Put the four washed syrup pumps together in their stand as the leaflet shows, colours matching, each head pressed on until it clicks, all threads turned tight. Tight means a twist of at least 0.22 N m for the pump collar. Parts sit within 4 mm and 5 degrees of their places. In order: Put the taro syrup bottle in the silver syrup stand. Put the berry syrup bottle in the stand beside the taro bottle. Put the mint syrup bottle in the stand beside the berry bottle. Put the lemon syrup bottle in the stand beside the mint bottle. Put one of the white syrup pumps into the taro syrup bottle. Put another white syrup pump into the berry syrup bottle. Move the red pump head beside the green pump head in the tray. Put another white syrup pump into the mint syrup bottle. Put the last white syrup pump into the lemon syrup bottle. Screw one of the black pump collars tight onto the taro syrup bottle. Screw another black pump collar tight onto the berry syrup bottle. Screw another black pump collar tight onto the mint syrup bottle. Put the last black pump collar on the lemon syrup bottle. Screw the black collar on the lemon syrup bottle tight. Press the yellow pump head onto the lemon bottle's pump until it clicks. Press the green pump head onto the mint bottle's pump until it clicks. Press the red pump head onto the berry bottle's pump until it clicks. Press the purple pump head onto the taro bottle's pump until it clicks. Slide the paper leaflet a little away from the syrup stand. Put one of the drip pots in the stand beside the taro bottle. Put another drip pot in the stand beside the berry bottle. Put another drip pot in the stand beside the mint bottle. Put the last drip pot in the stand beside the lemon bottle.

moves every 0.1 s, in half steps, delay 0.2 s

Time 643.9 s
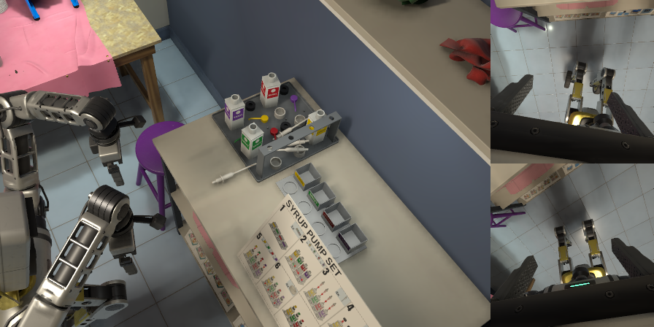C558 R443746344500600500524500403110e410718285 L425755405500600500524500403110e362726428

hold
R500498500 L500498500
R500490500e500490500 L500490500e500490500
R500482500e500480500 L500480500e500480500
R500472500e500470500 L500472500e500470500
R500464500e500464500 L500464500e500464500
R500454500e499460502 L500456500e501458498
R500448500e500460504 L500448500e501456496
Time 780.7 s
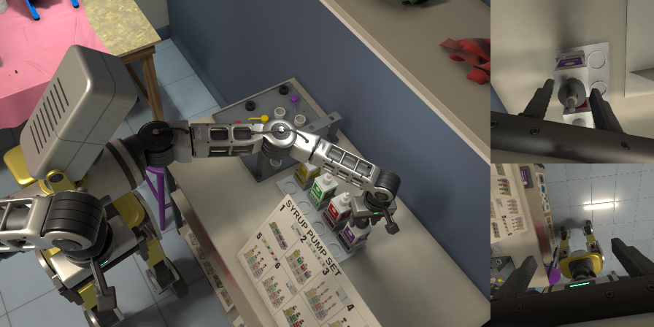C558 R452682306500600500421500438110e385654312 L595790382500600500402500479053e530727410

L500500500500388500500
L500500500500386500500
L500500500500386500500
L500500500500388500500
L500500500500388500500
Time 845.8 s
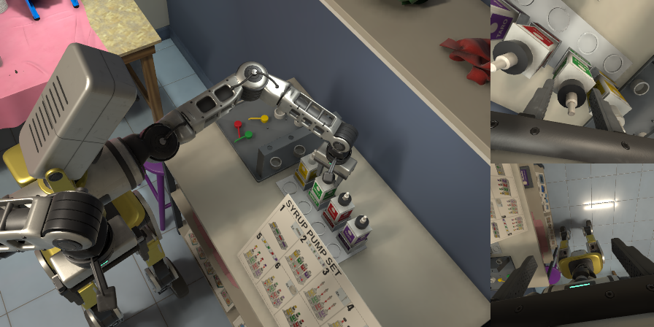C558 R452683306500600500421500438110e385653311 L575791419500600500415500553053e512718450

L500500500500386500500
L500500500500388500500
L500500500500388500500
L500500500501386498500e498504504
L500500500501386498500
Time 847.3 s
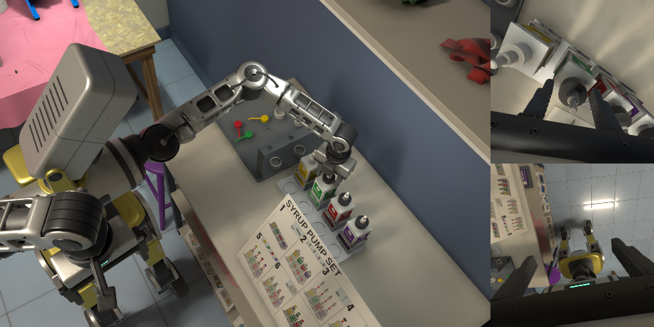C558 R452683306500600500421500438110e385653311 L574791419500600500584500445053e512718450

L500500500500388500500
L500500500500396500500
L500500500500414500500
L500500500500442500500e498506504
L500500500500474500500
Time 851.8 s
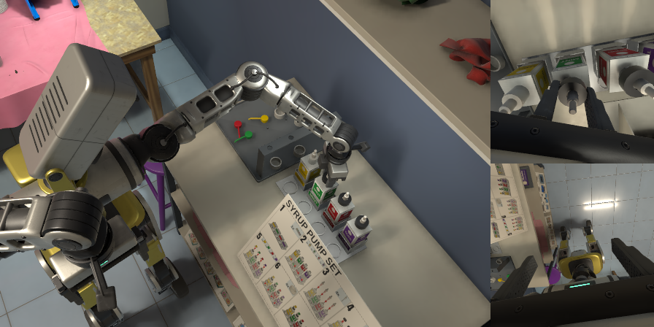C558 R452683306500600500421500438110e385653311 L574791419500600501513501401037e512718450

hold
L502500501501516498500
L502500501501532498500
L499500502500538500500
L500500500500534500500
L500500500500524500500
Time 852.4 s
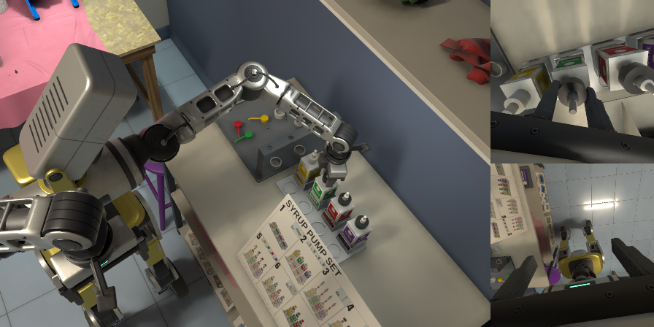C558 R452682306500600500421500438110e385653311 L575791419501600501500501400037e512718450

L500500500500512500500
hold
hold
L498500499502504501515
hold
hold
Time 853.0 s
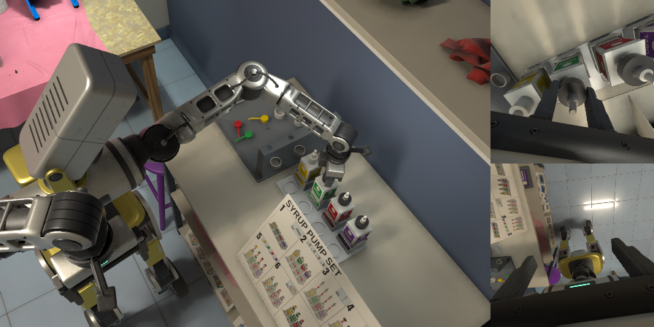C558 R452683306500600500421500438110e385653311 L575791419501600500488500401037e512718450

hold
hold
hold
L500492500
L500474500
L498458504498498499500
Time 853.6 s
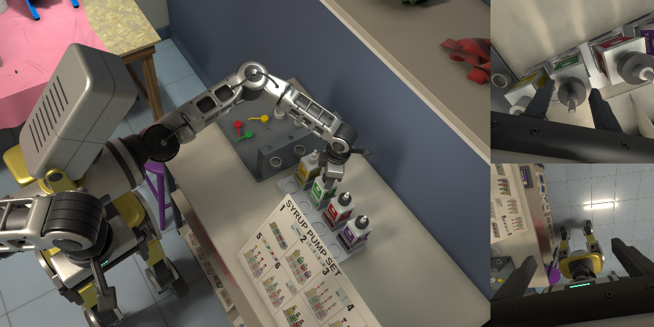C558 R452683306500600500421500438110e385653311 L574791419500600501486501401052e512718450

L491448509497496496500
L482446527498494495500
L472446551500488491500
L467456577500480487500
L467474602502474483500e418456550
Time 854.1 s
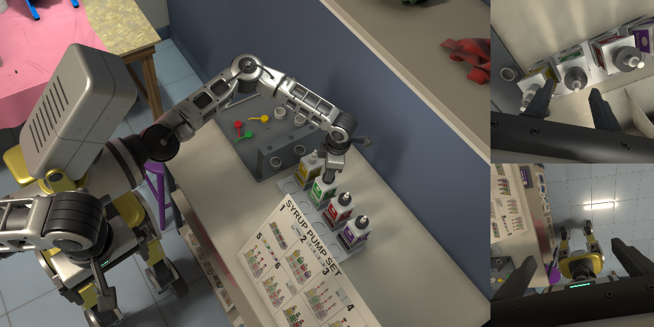C558 R452683306500600500421500438110e385653311 L573780421503600500488500401052e508713454

L468494619503470481500
L470510624506468480500
L472522623508470480500
L472532620508470480500
L472540620507470481500
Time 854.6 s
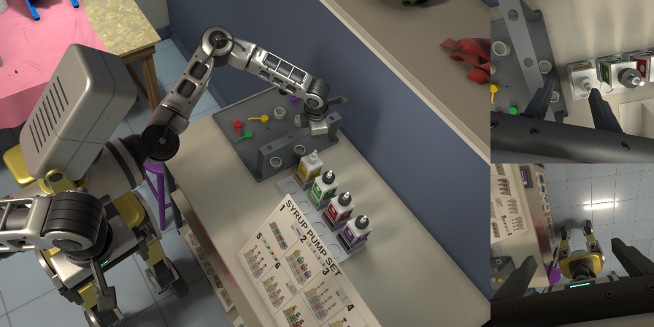C558 R452682306500600500421500438110e385653311 L564775449518598505513503401052e487702466

L472544619509470482500
L472546619512470481500
L472546616510470480500e476514512
L472548616510470480500e480522512
L472550616509470482500e490528511
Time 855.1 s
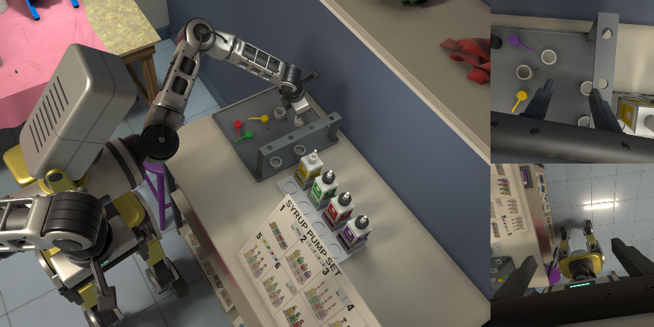C558 R452683306500600500421500438110e385653311 L557786481532593520540506409052e476701470

L472552616509470482500e497536510
L473552614510470480500e502546510
L474550606510472480500e500552509
L477546596509476482500
L484540579507482486500
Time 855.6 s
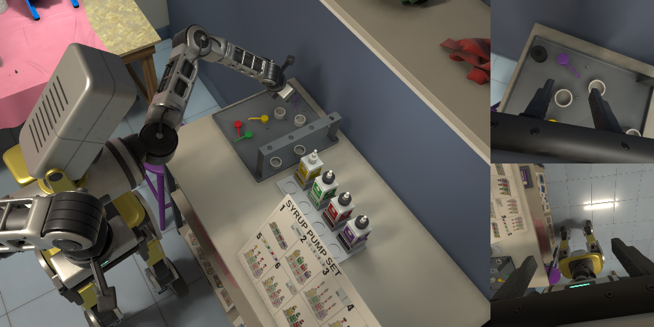C558 R452683306500600500421500438110e385653311 L549799512539584537565504424052e473710473

L490532558506488489500
L499526540504492493500
L509524527e506544497
L512518515e504540497
L506510505
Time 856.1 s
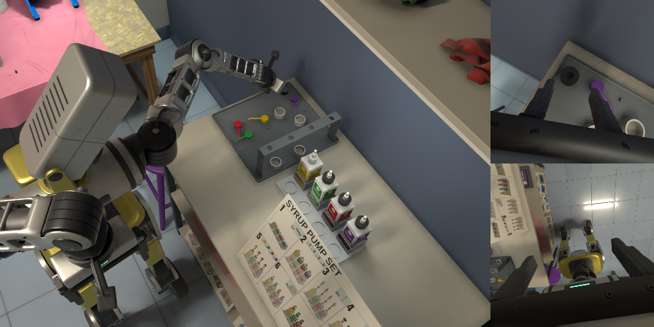C558 R452682306500600500421500438110e385653311 L545810531543577548576499435052e474723474

hold
hold
hold
L508512511502500501500e507522495
L514524521e512552490
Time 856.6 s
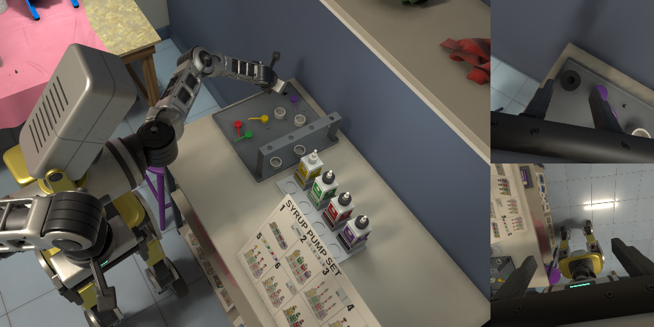C558 R452682306500600500421500438110e385653311 L546812533543576548576499435052e474728474

L519532524e517570484
L519532524e524574476
L517528520e530564473
L509522514e528546476
L503512506e516524486
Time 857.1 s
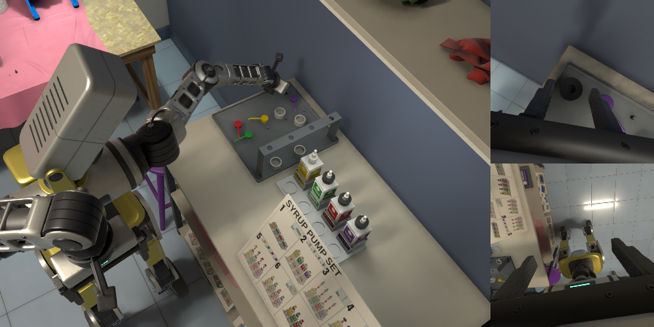C558 R452682306500600500421500438110e385653311 L550818537542576549576499435052e478741470

Le506508497
hold
hold
L500500500499500502460
L500500500499500502460
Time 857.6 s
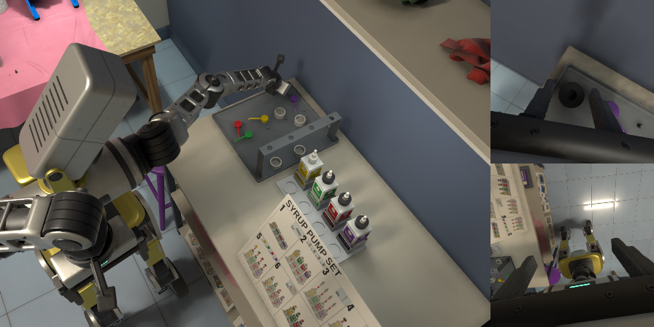C558 R452683306500600500421500438110e385653311 L551821539542576549576500435052e481748467

L502500501500500500460
L500500500500500500490
L500500500500500500490
L500500500500500500490
L500498500
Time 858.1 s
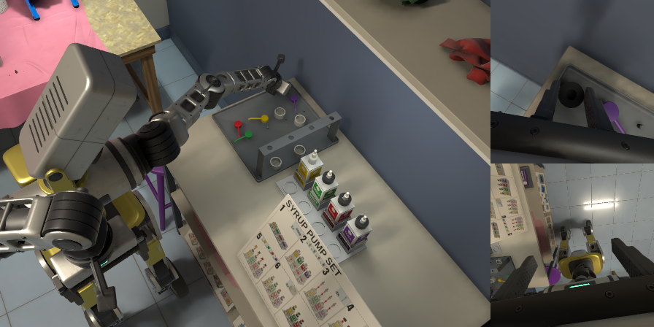C558 R452682306500600500421500438110e385653311 L552821539542577549576500435036e482748467

L500486500
L500474500
L502464488
L504458471
L506448449500502500500e466426527
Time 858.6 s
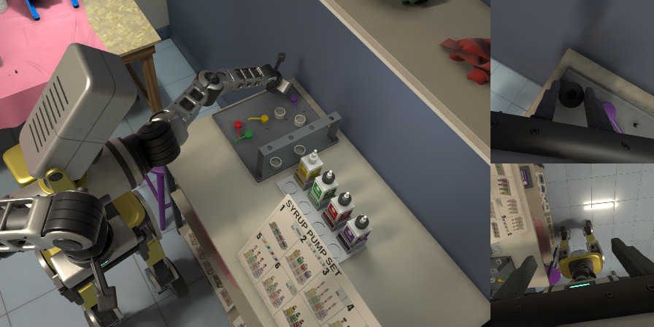C558 R452683306500600500421500438110e385653311 L552818539542577549576500435036e480745468

L508442428e461428523
L513440410500502500500e460438516
L515440397e468446510
Re500502500 L516442391500502500500e477456506
L517444389500502500500
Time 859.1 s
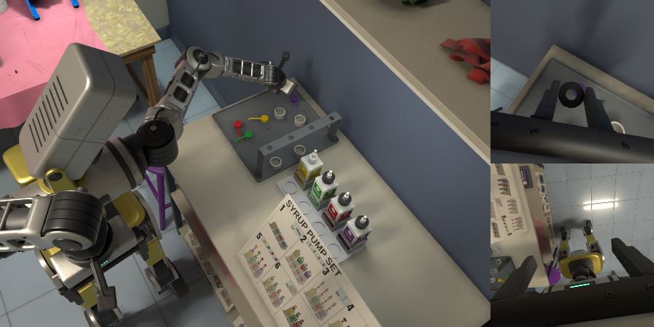C558 R452682306500600500421500438110e385653311 L553804524542577548575501434036e471727474

L517444389500502500500
L518446388500504500500
L518448388
L518448388500502500500
L519450386500502500500e528494494
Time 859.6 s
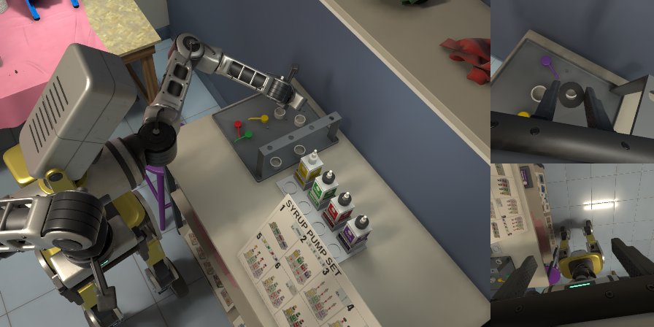C558 R452682306500600500421500438110e385653311 L557789494544576548573501432036e468718475

L519452386498504499500e536502492
L519454384e547504488
L519458386500504500500e556504484
L518466392
L515472402499502502500
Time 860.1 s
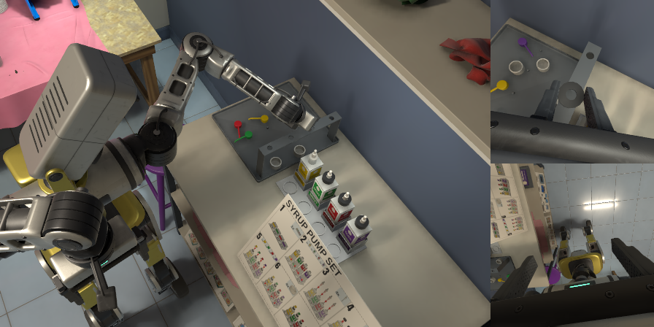C558 R452682306500600500421500438110e385653311 L562776464545576546571500430036e476716473

L512482421497502501500
L510494442
L505510469
L502520488
L501516498
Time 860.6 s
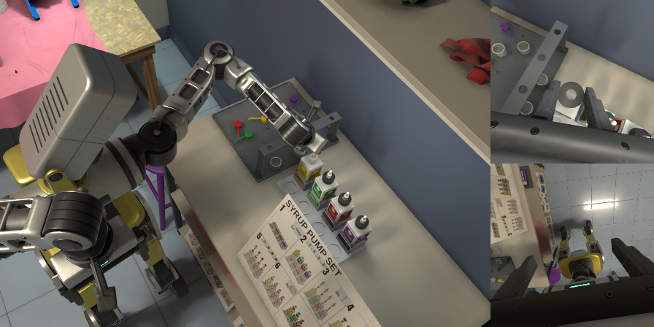C558 R452683306500600500421500438110e385653311 L565769440546577545570500428036e491717467

hold
hold
hold
L499516502
L499530502501500498500
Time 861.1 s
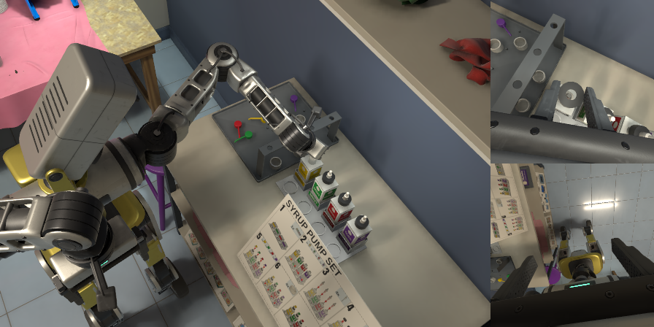C558 R452682306500600500421500438110e385653311 L566772438546577545570500428036e493717466

L500538500
L501536498
L500534500
L499530502
L500524500
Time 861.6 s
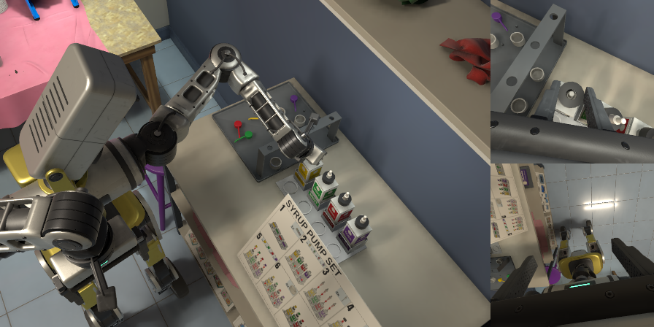C558 R452683306500600500421500438110e385653311 L566780439546576545570500428036e494717465

L500520500
hold
L500504500
hold
hold
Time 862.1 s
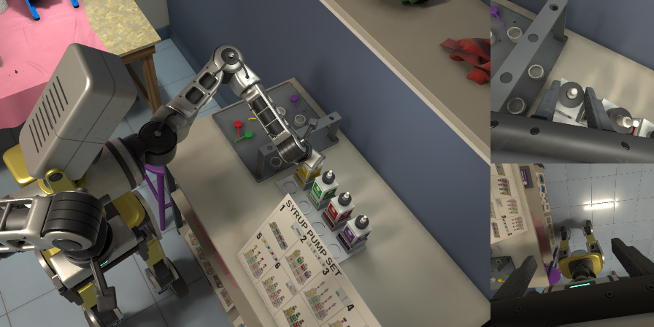C558 R452683306500600500421500438110e385653311 L566785439547576545570500428036e496717464

L500502500500500500516
hold
hold
hold
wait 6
L500500500495498504500
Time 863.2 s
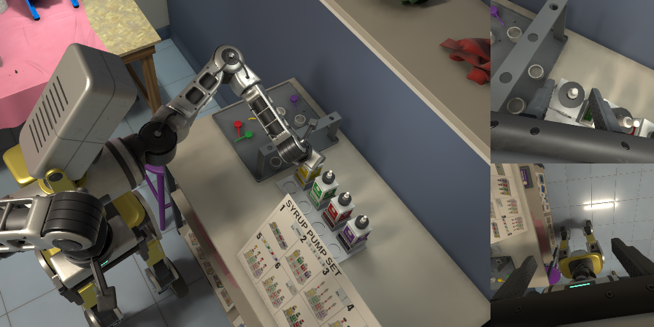C558 R452682306500600500421500438110e385653311 L566785439547576545570500428052e496717464

L500502500491496509500
L500504500485490517500e499510502
L499506502474484525500
L499508502465476529500
L499510502457468532500
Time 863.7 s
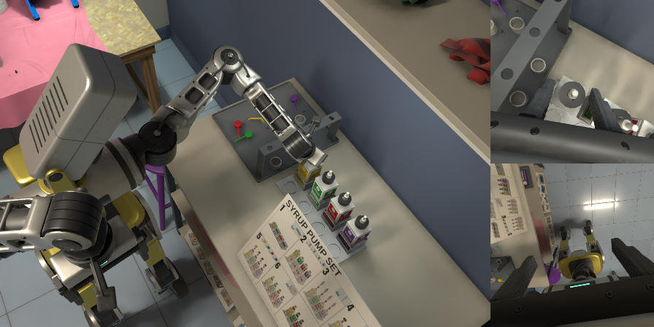C558 R452683306500600500421500438110e385653311 L566786439537584540574500432052e496718464

L497510496455462531500
L497508494456454524500
L496506491462446516500
L497504494473438509500e502510501
L497504496482434504500
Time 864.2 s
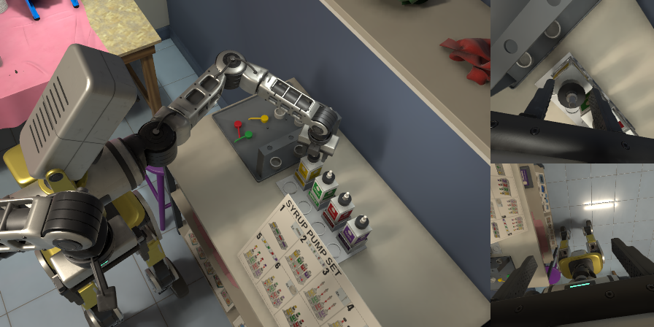C558 R452683306500600500421500438110e385653311 L565788438505599510592500462052e498721463

L498502499493434501500
L500500500498426499500
L500500500500408500500e501502503
L500500500500404500500
L500500500500418500500
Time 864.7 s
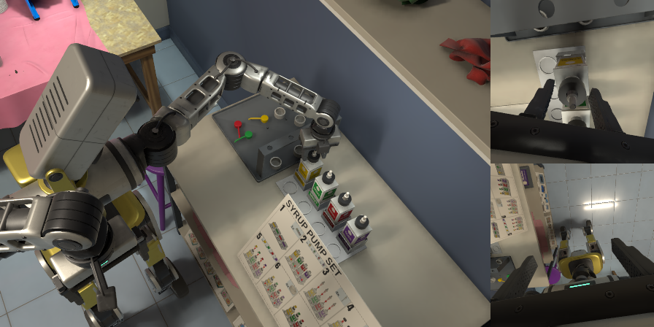C558 R452683306500600500421500438110e385653311 L565789437500600500597500526052e498722463

L500500500500446500500
L500500500500474500500
hold
hold
L500500500501502498460
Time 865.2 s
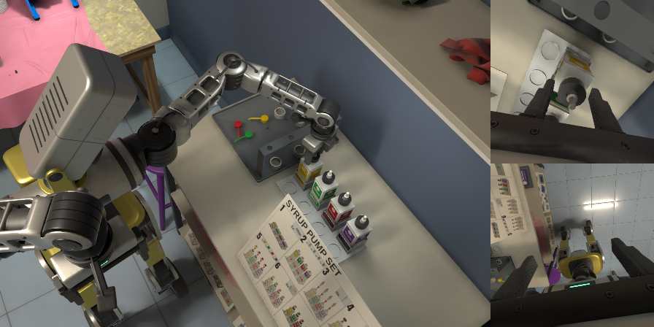C558 R452683306500600500421500438110e385653311 L565789437500600500570500571052e498722463

L500500500501502498460
L499500502500500500463
hold
L500500500500504500500
L500500500500526500500
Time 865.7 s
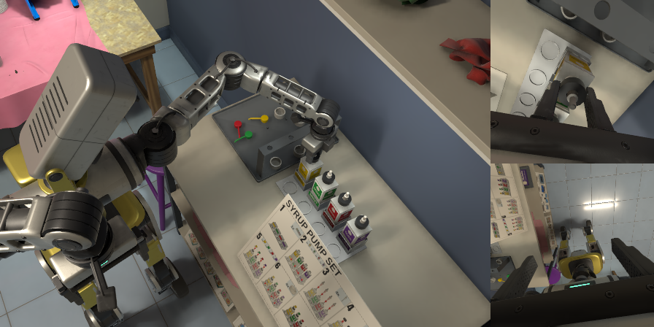C558 R452683306500600500421500438110e385653311 L565789437500600500570500571036e498722463

L500500500500552500500e502504501
L500500500500580500500
L500500500500598500500
L500500500500604500500e502502501
L500500500500606500500
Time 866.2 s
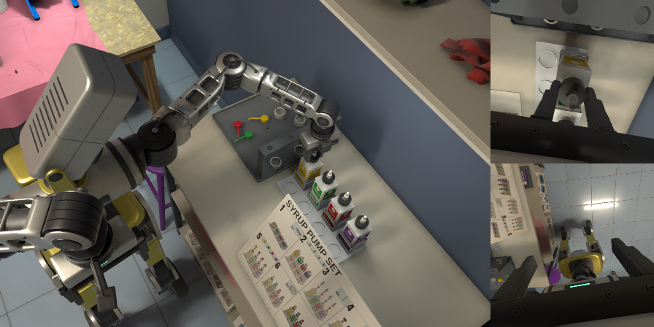C558 R452682306500600500421500438110e385653311 L565789437500600500594500533036e498722463

L500500500500608500500
L500500500500608500500e502502501
L500500500502606501500
L500500500502606501500
L500502500500608500500
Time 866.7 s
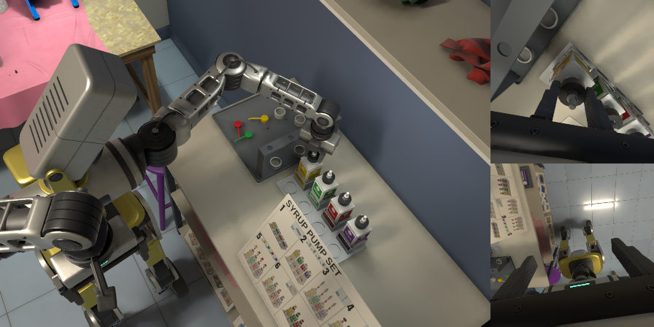C558 R452683306500600500421500438110e385653311 L565789437500600500580500440036e498722463

L500502500500608500500e502504501
L500500500500606500500
L500500500500606500500
L500502500500606500500
L500502500502608501500e502504501
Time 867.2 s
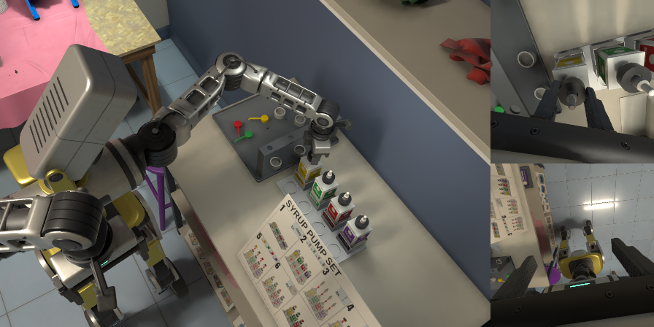C558 R452682306500600500421500438110e385654311 L565789437500600500495500400036e498723463

L500502500502608501500
L500502500500606500500
L500502500500606500500
Re500498500 L500502500500608500500e500504500
L500502500500608500500
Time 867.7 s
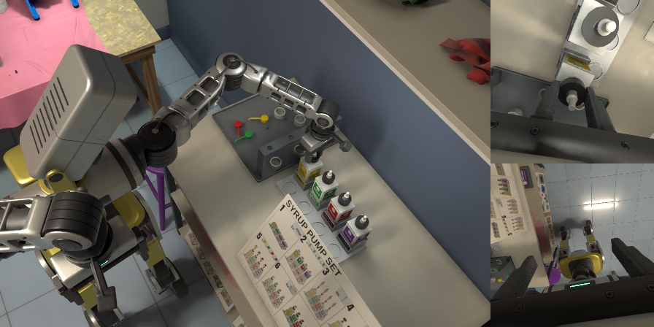C558 R452682306500600500421500438110e385654311 L565789437500600500414500449036e498723463

L500502500500606500500
L500502500500606500500
L500502500500608500500e502502501
L500502500500608500500
L500502500500606500500
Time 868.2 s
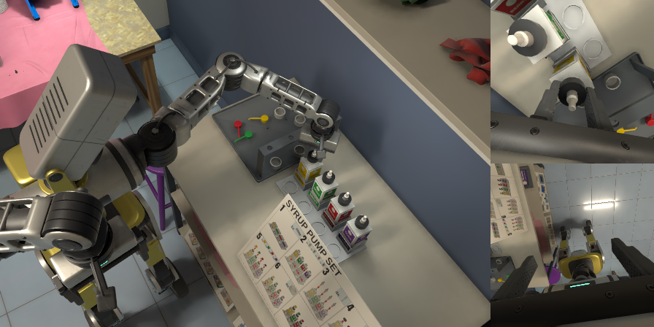C558 R452683306500600500421500438110e385654311 L565789437500600500410500544036e498723463

L500502500500606500500
Re500498500 L500502500500604500500e499506502
L500502500500590500500
L500500500500570500500
L500500500500540500500
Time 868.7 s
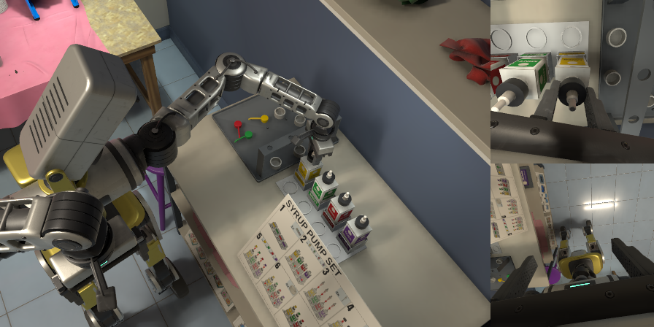C558 R452683306500600500421500438110e385654311 L565789437500600500484500599036e498723463

hold
hold
L500500500500500500500
L500500500500500500517
hold
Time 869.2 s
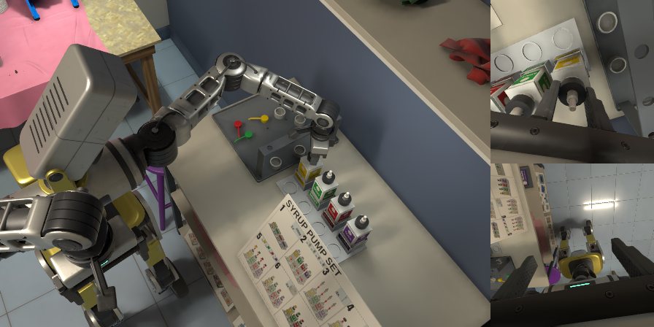C558 R452683306500600500421500438110e385654311 L565789437500600500509500600036e498723463

hold
hold
L500500500500496500500
L500500500500474500500
L500500500500446500500
L500500500500420500500
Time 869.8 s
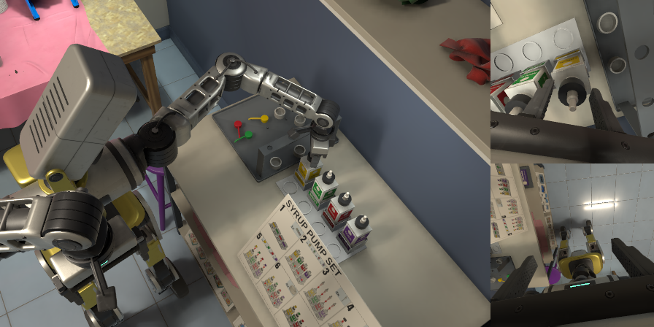C558 R452682306500600500421500438110e385654311 L565789437500600500506500600053e498723463

L500500500500402500500e502502501
L500500500500394500500
L500500500500392500500
Re500498500 L500500500500392500500e500502500
L500500500500392500500
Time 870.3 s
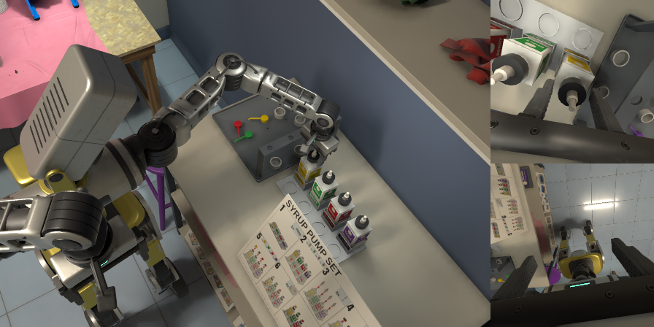C558 R452682306500600500421500438110e385654311 L565789437500600500431500572053e498723463

L500500500500392500500
L500500500500392500500
Re500498500 L500500500500392500500e500504500
L500500500500392500500
L500500500500390500500
